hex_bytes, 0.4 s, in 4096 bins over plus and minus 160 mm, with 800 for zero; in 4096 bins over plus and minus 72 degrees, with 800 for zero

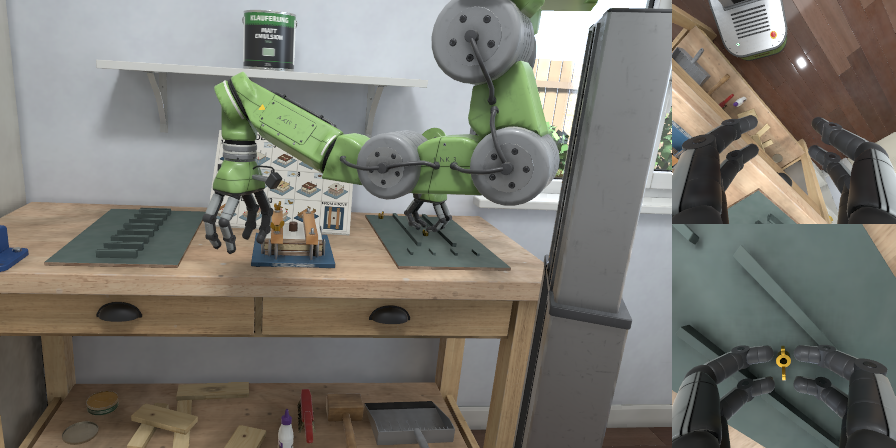R 290 418 1486, 0 100 0, -80 0 60, 19, tips 19 -17 131, 18 18 131, -18 18 130, -18 -18 131. L -162 299 933, 0 100 1, -56 1 -83, 60, tips 18 38 147, 18 -38 147, -18 -38 146, -18 38 146. Base. Camera 1323, 2 27 96, 100 -6 0

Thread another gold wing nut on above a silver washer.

8057F987E8008007F9F147F38158008007C18008007C480080083F800800800800800800800862800800800800800800800800800800800800800800800
